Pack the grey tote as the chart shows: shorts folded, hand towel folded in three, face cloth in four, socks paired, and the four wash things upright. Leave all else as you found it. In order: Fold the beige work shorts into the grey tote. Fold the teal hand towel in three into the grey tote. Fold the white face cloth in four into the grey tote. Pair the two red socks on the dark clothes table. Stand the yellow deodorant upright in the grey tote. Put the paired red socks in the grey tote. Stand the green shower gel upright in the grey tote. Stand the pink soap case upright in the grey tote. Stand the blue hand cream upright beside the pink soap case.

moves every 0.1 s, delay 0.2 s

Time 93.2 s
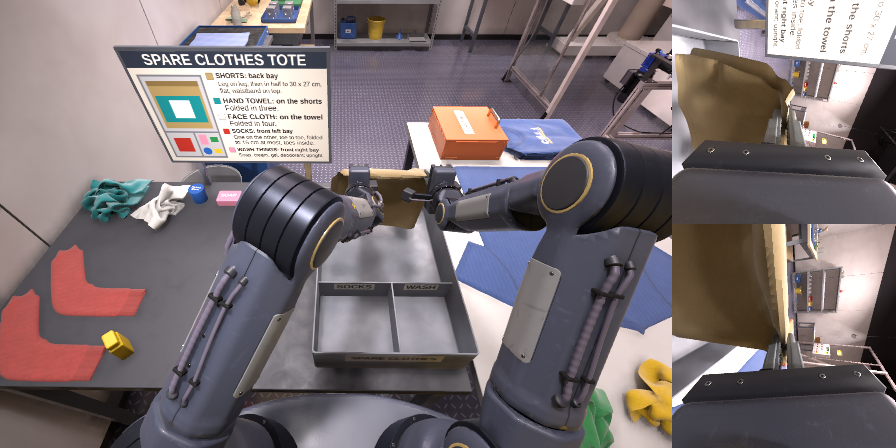C550 R564630407500531595501405531007e568550302 L516630407501531595500405531008e490558299 E500549

hold
hold
hold
hold
hold
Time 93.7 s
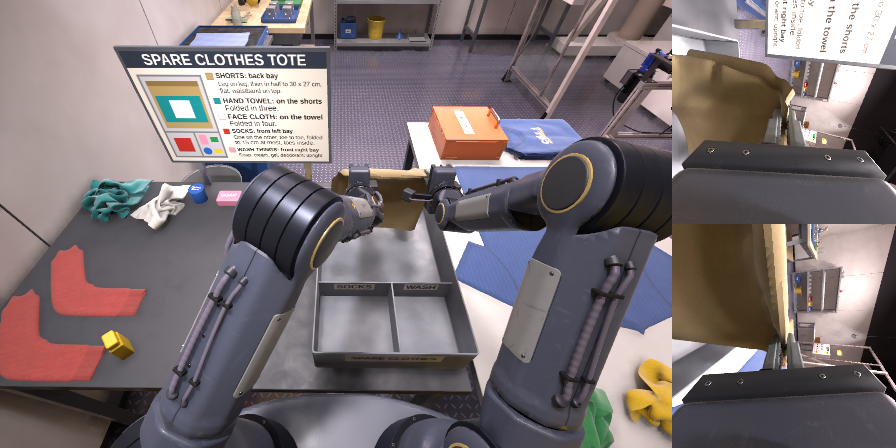C550 R564630407500531595501405531007e568550302 L516630407501531595500405531008e490558299 E500549

hold
hold
hold
hold
hold
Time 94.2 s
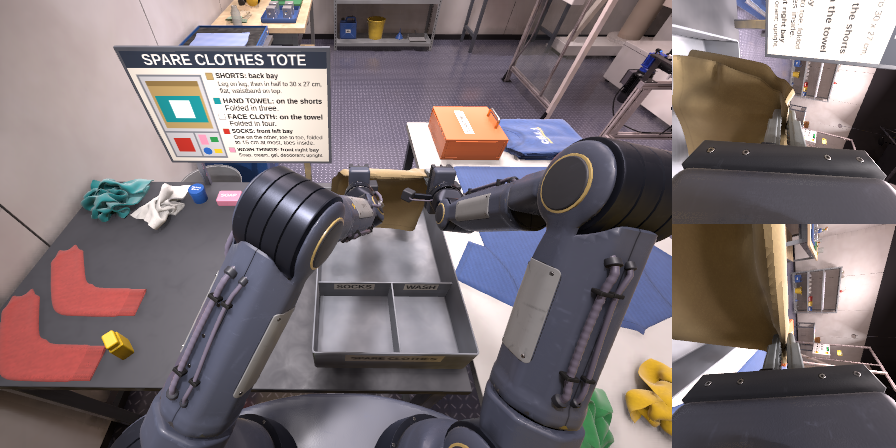C550 R564630407500531595501405531007e568550302 L516630407501531595500405531008e490558299 E500549

hold
hold
hold
hold
hold
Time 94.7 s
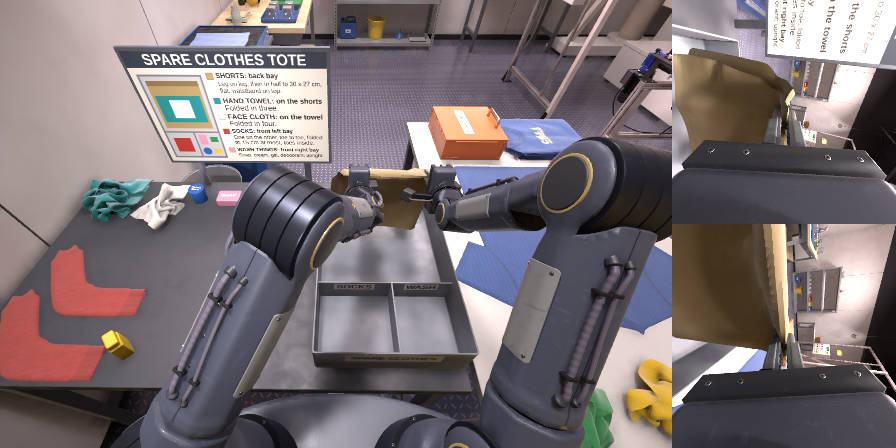C550 R564630407500531595501405531007e568550302 L516630407501531595500405531008e490558299 E500549

hold
hold
hold
hold
hold
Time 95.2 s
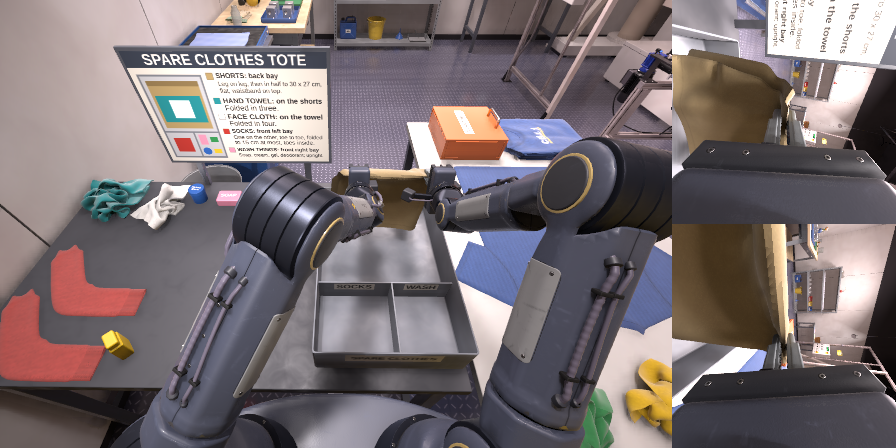C550 R564630407500531595501405531007e568550302 L516630407501531595500405531008e490558299 E500549

R499499516e494507511 L499499515
R499500532e492514519 L499500531
R499503535e494517521 L498503536
R500504527 L499504528
R500504517 L499503518
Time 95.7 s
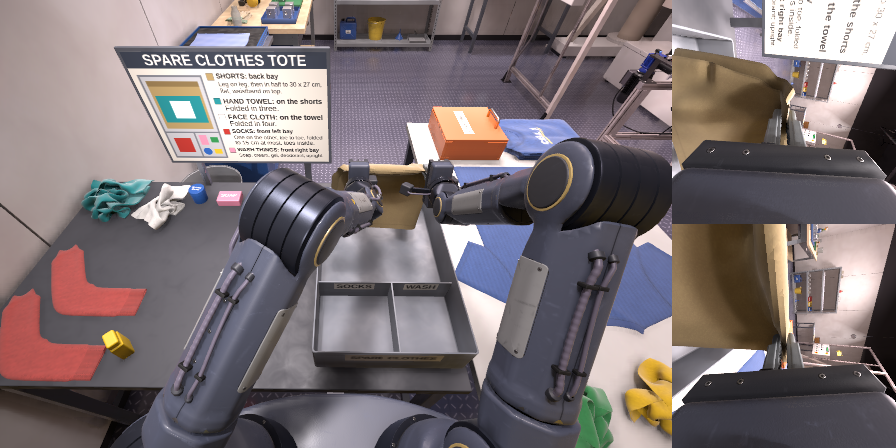C549 R564630415500531595500405531007e567553306 L516630415500531595500405531008e491562303 E500549

R499505510 L499505510
R499510503 L499510503
R499515497 L499515497
R500518492 L499518493
R500518489 L499518489500500500500
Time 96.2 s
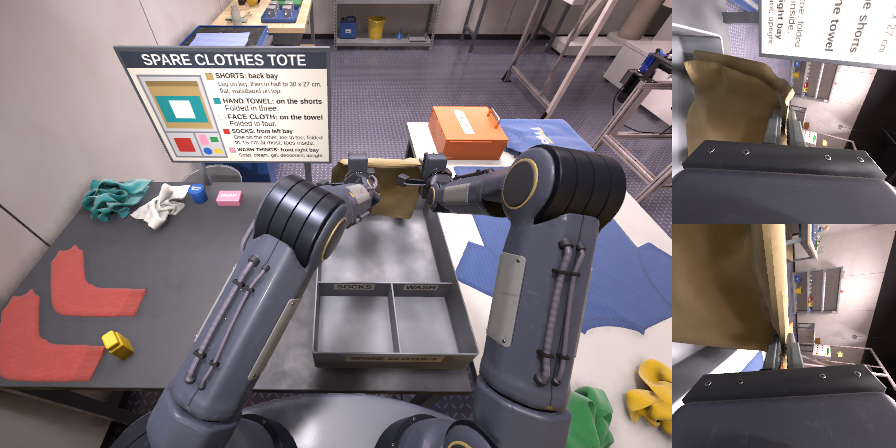C550 R564634424500531595501405531007e566560312 L516634424501531595500405531008e492569309 E500549

R499514485498500500500 L499514485498500500500
R499509480496500500500 L499509480497500500500
R499505473496500499500 L499506473496500500500
R499505469496500499500e499489490 L499506469496500500500
R499506468496500500500e499489490 L498506469496500500500
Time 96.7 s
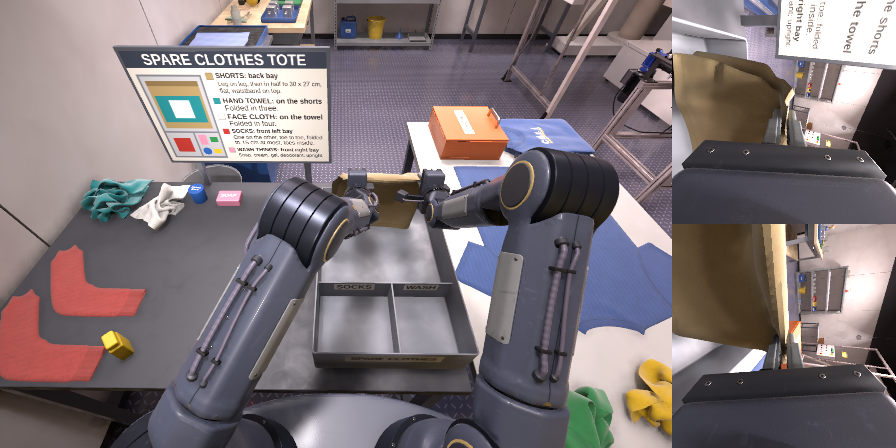C550 R564643417500534594501406534007e567561313 L516643417501534594500406534008e492569309 E500549

R499507471496500500500 L498507470495500500500
R499509474495500500500 L499508474495499500500
R499510476494500500500 L499511476494499500500e503495491
R500511479494500500500 L499512479494500500500e503496493
R499513480493500500500 L499513479494500500500
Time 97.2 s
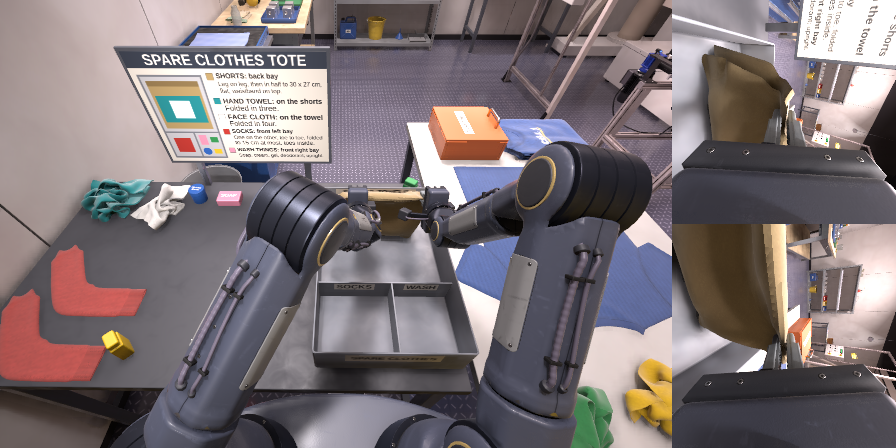C550 R564647402500542591500409542007e567555308 L516647402500542591500409542008e492563303 E500549

R499514480493500500500 L499515480493500500500
R499515481494500500500 L498516481493500500500
R499517482494500500500 L499517482494500500500
R499517484494500500500 L499516484494500500500
R499510490 L499510490
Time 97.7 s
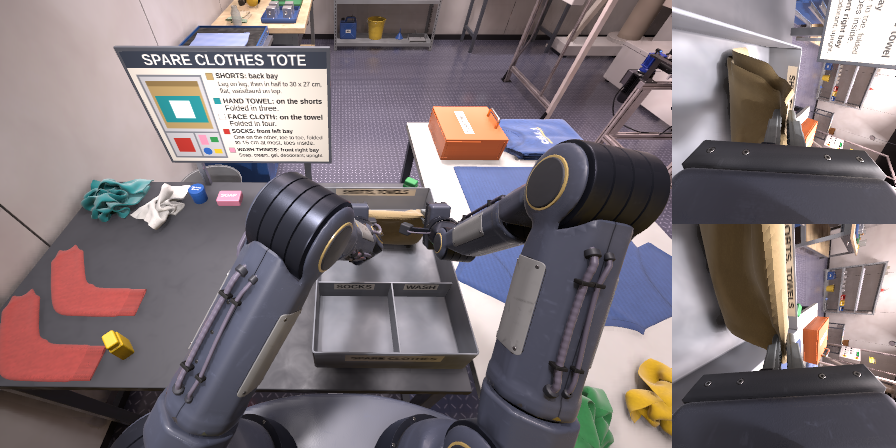C550 R564655391500552585500415552007e568554306 L516655391500553585501415553008e493561300 E500549

hold
hold
hold
R500499499
hold
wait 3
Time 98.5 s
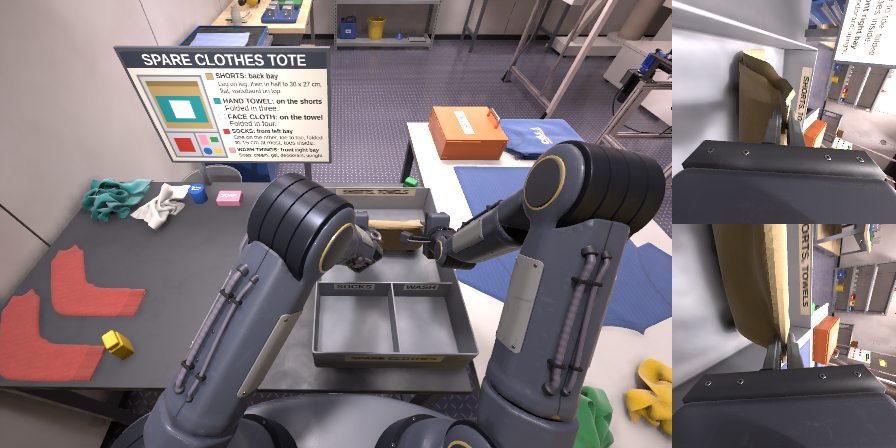C550 R564660387500557582500418557007e568555307 L516660387500557582501418557007e493561301 E500549

R499507492496500500500 L499508492496499500500
R499515485492500500500 L499516485493499500500
R499519482491500500500 L499519482491500500500
R499518483491500500500 L499518483491500500500
R499518484491500499500 L498518484491500500500e503503500
R499517485491500499500 L499517485491500500500e503503501
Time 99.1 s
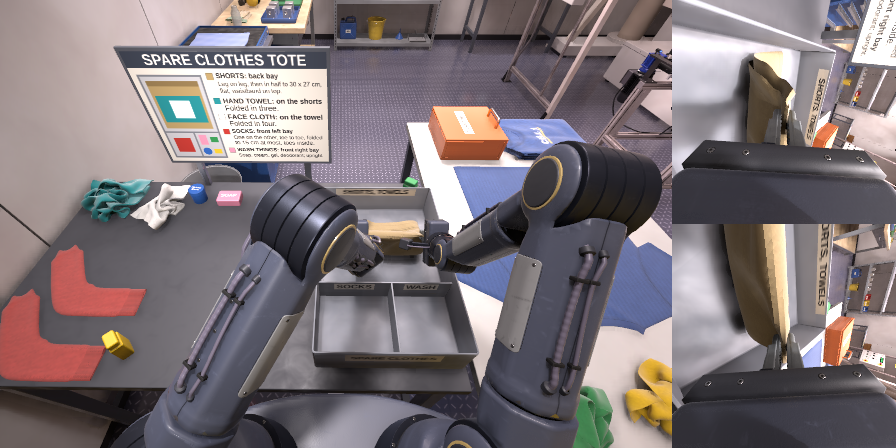C550 R564666382500565576501424565007e568555308 L516666382500565576501424565007e494562301 E500549

R499516486491500500500 L499516486491500499500e501503502
R500514487491500500500 L499514487492500499500
R500514487491500500500 L498515487491500500500
R499513488490500500500 L499514488490500500500
R499513489490500500500 L498513490490500500500
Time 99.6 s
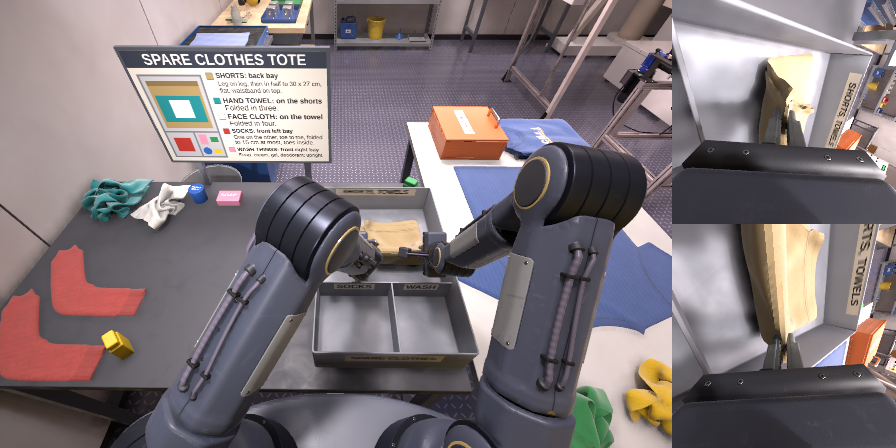C550 R564675375500577564500436577007e567557309 L516675375500577564500436577007e495563301 E500549

R499512490490500500500 L498512490490500500500
R499511490490500500500 L499512490490500500500
R499510491490500500500 L499511490490500500500
R499510492490500500500 L499510491490500500500
R500509492491500500500 L499509493490500500500
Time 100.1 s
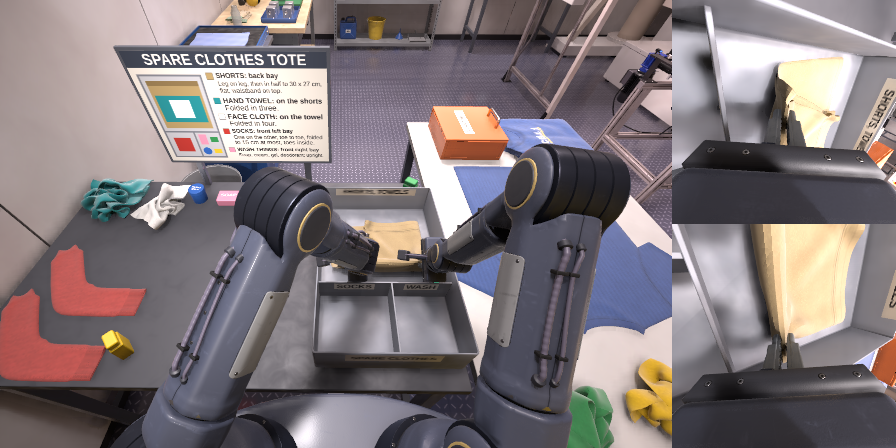C550 R564682370500587549500451587007e566558311 L516682370500587549500451587007e487565309 E500549

R500505495494500499500 L499505495
hold
hold
hold
hold
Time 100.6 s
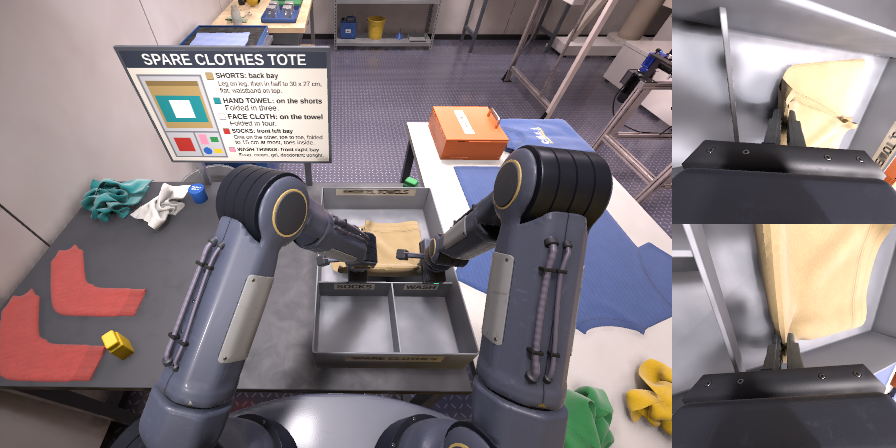C550 R564686367500592539500461592007e563560313 L516686367500592539500461592007e479568315 E500549

L499500500499500500500
hold
R500500498
hold
hold
hold
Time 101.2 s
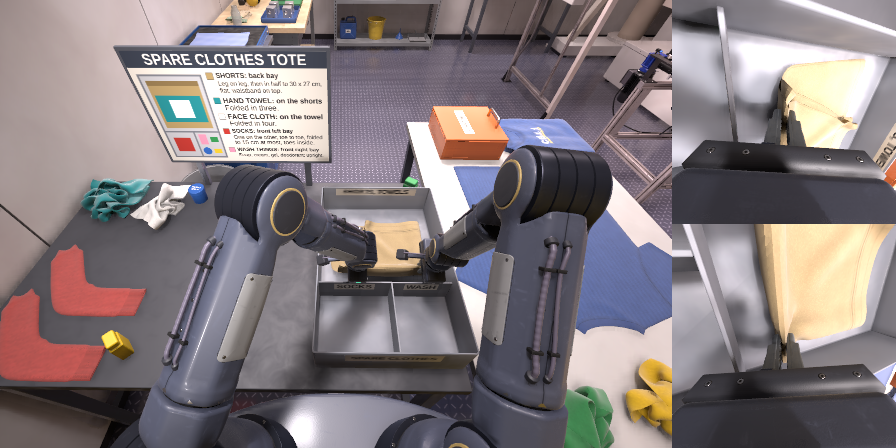C550 R564686367500592539500461592007e563560313 L516686368500592539500461592007e479569316 E500549

R499499499500500500505 L499500499500500500504
R499500499500500500508 L499500499500500500507
R500500499499500500500 L499500499
R500500499499500500516 L499500498500500500509
L499500498499500500500
R499499498500500500507 L500500498499500500507
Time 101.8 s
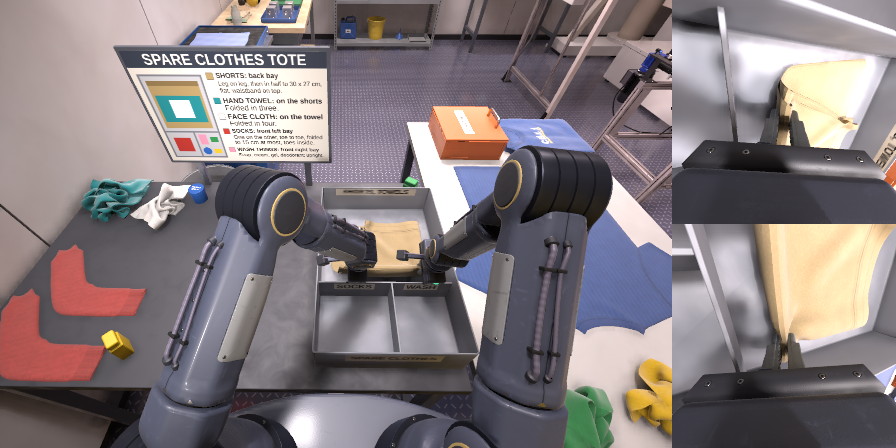C550 R564686367500592538500462592016e564560313 L516686368500592539500461592021e479569316 E500549

R499499498499500500500
R499497498 L500498497
R499488494498500500500 L499489494498500499500
R499478490496500500504 L499478490496500499503
R499468489496500500500 L499467489495500500500
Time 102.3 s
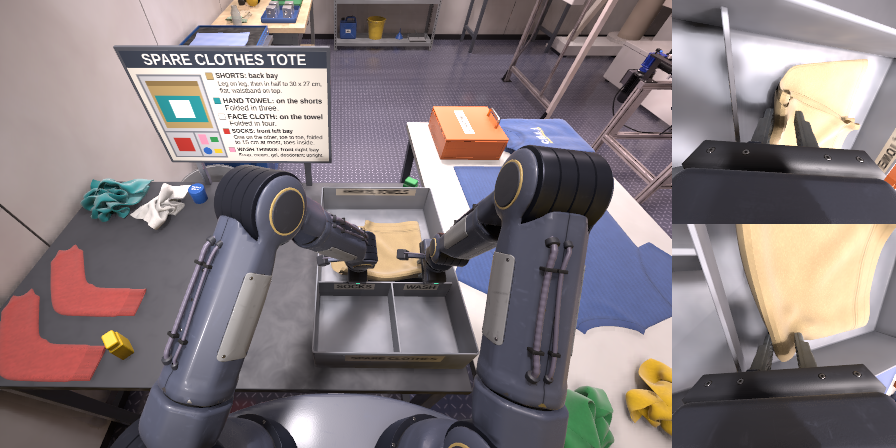C550 R564686366500593537500463593030e564560313 L516686366500593537500463593029e478569316 E500549

R500462490495501500500 L499462490495500500500
R500463494492501500500e497481478 L499463495492500500500
R499468501489500500500 L499468500489500500500
R499470508488500500500 L500470508488500500500
R499472511489500500500 L500473510489500500500
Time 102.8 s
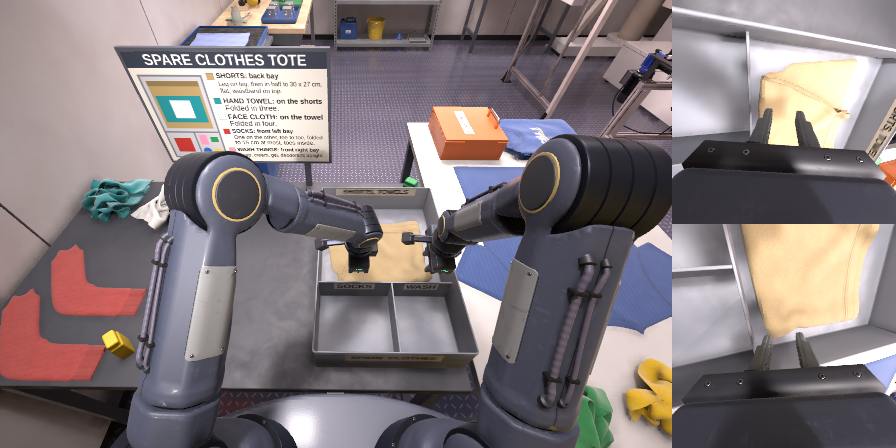C549 R564669363500596527501473596034e562549302 L516668363500596527500473596032e467561314 E500549

R500483506493500500500 L499483506493500500500
R500494501
hold
L500500499
hold
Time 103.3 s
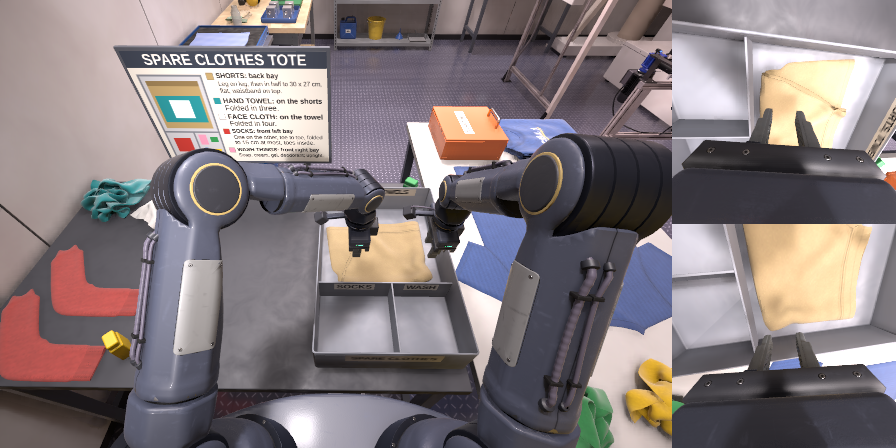C550 R564660366500599514501486599034e561548300 L516659366500599514500486599032e460563317 E500549

hold
L500500500
hold
L500500499
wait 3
B500502500
B501509500
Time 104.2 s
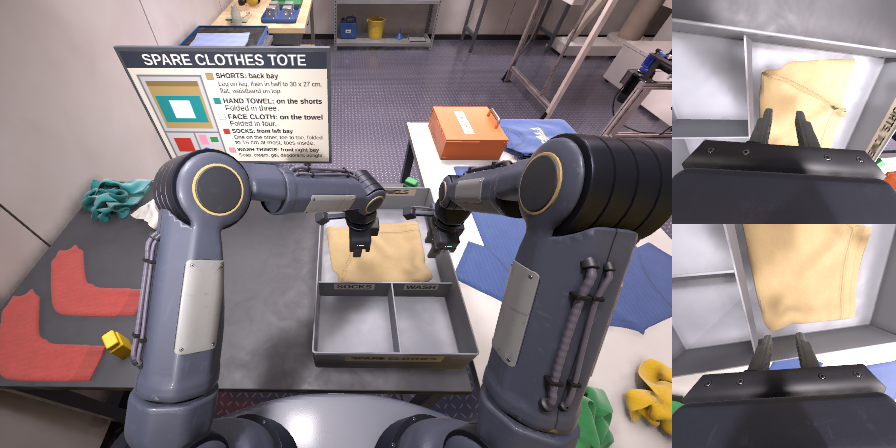C550 R564660366500599514501486599034e561548300 L516660366500599514500486599032e461563317 E500549

B502518500
B503528499
B504538499
B505546499
B506553500
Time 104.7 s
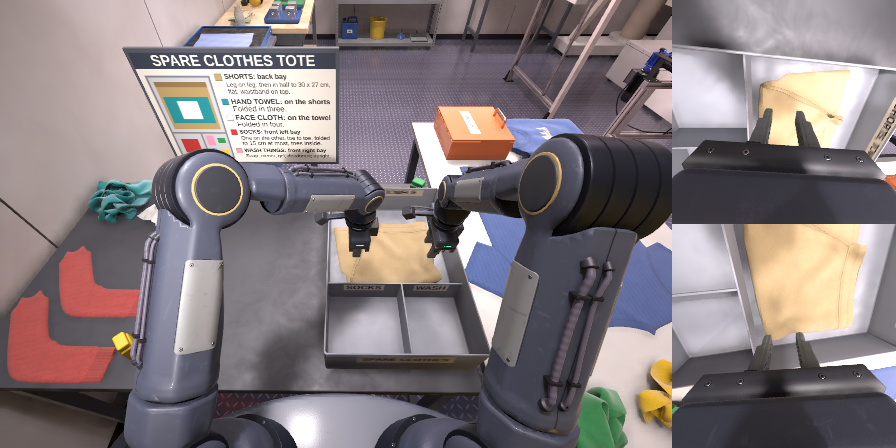C550 R564660366499599514501486599034e562548300 L515660366500599514500486599032e462563317 E500549

B506558500
B506563499
B507567499
B508570499
B508570499
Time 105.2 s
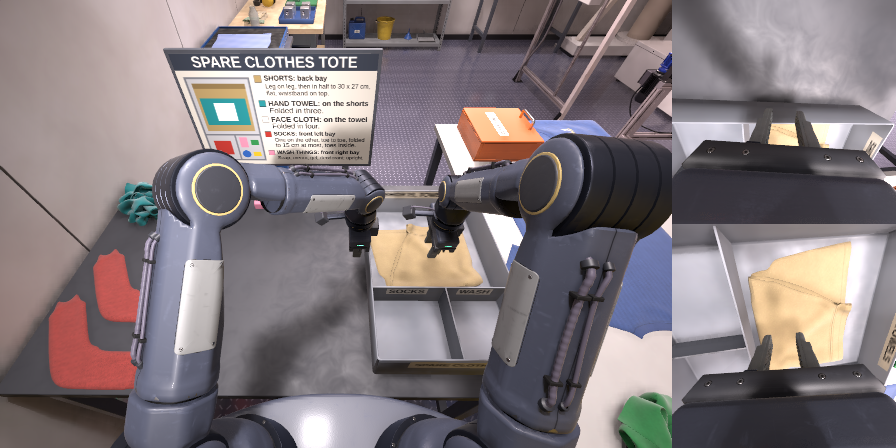C550 R564660366499599514501486599034e564548300 L516660366500599514500486599032e464563317 E500549

B507567499
B506565499
B506562499
B506556499
B506550500
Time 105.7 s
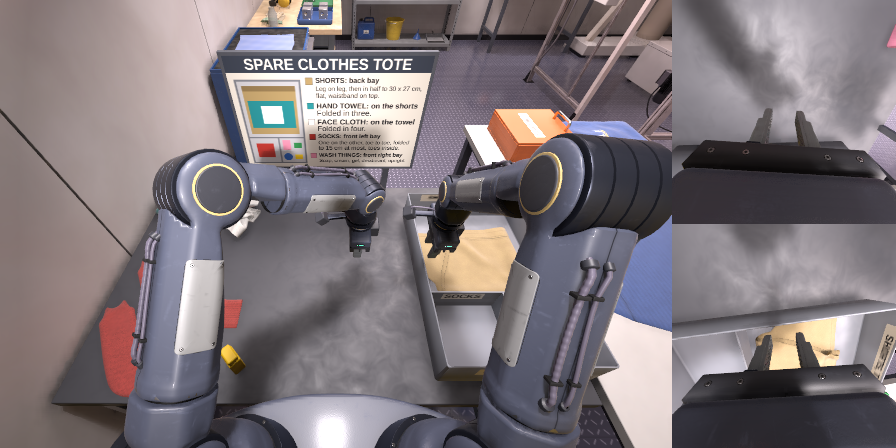C550 R564660366500599514501486599034e564548300 L516660366500599514500486599032e464563317 E500549

B505544500
B503533500
B502524499
B502515499
hold
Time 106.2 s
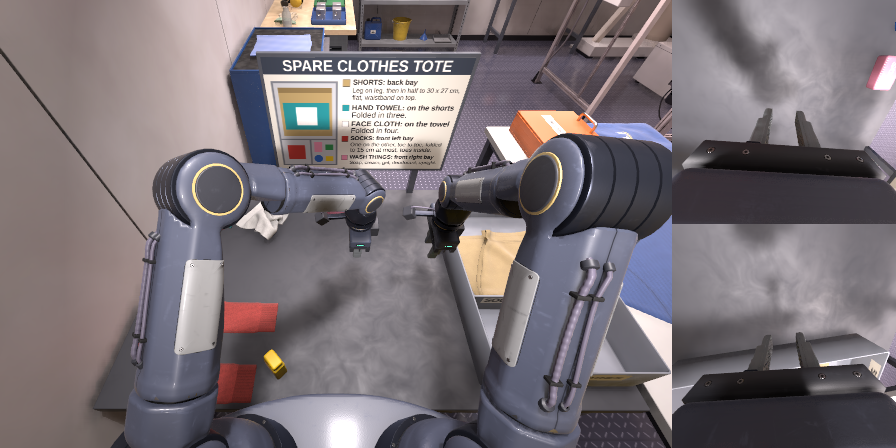C550 R565660366500599514501486599034e563548300 L516660366500599514500486599032e463563317 E500549

hold
R501499499
hold
hold
hold
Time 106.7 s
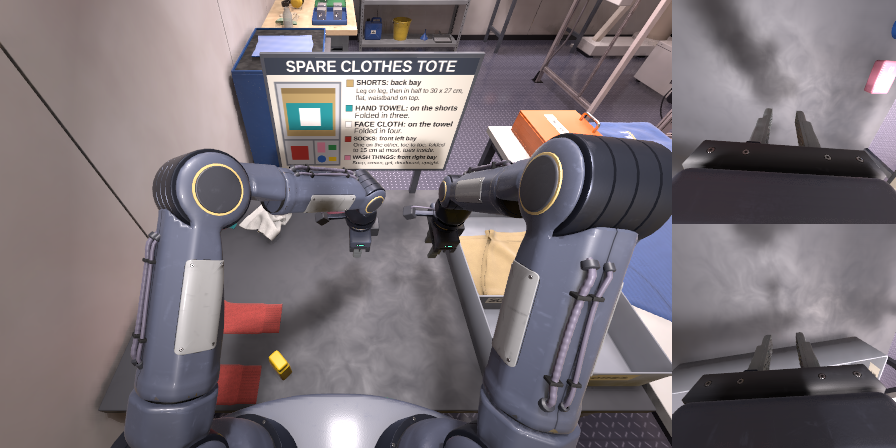C550 R564660366500599514501486599034e561548300 L516660366500599514500486599032e461563317 E500549

hold
L497499500500499500500
L484499504501493499500
L470498509501486497503
L462498512501483497500
L461498512501483497505
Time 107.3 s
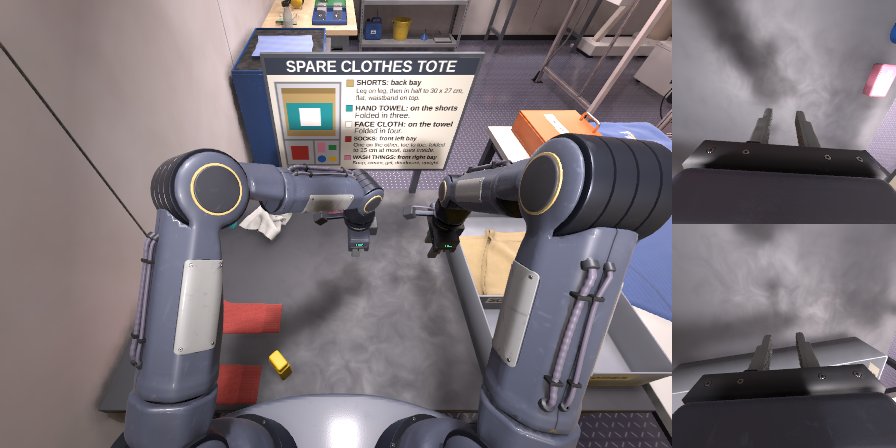C550 R564660366500599514501486599034e561548300 L513660367500599514496486599032e459563317 E500549

L463498512502483497500
L462498512502483497500
L463498511501483497500
L462498512501483497500
L463499512501483497500
